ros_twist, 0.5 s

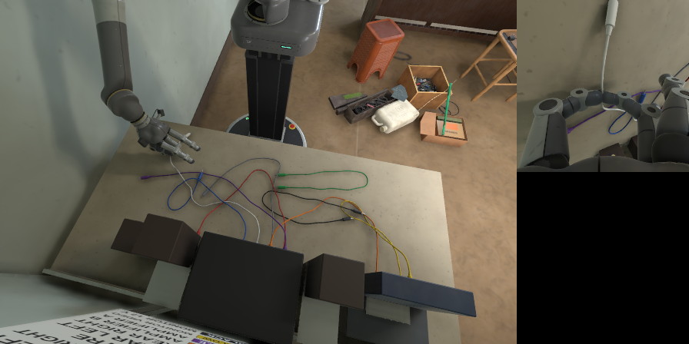R 481 -283 31, 9 35 -93, 1 94 35, 0, tips 0 -12 157, 30 102 173, 0 6 159, -30 102 173. Base. Camera 876 158 863, -42 -10 -90, -22 98 0

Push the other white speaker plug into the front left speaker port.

twist: {linear: {x: 0.000, y: 0.000, z: 0.000}, angular: {x: 0.02, y: 0.01, z: 0.00}}
gripper: {position: 0.023}
thumb: {thumb_x: 0.000, thumb_y: -0.019, thumb_z: 0.001}
index: {index_x: 0.000, index_y: 0.029, index_z: -0.023}
middle: {middle_x: 0.000, middle_y: 0.026, middle_z: 0.006}
ring: {ring_x: 0.000, ring_y: 0.028, ring_z: -0.021}
cmd_vel: {linear: {x: 0.000, y: 0.000}, angular: {z: 0.000}}
